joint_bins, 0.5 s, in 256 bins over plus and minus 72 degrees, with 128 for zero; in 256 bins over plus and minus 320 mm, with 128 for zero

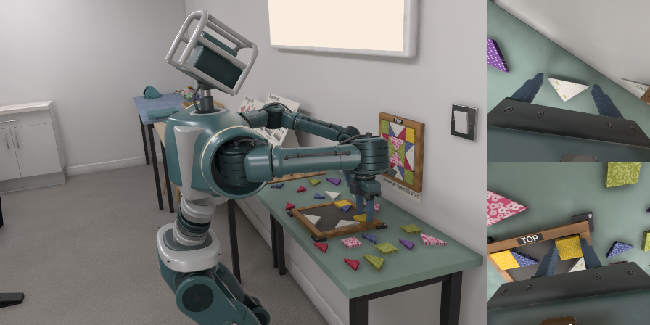R joints 93 26 -105 92 -88 76 -114, 476 -90 33, 0 0 -100, -1 -100 0, 43. L joints 88 24 -102 75 76 -72 73, 596 143 28, 26 9 -96, 32 -95 0, 93. Torso joints 381. Base. Camera -208 -1240 628, 25 92 -29, 96 -28 -8

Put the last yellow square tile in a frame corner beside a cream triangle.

128 128 128 127 128 128 127 135 126 128 128 127 128 129 128 176 128 128 128 128
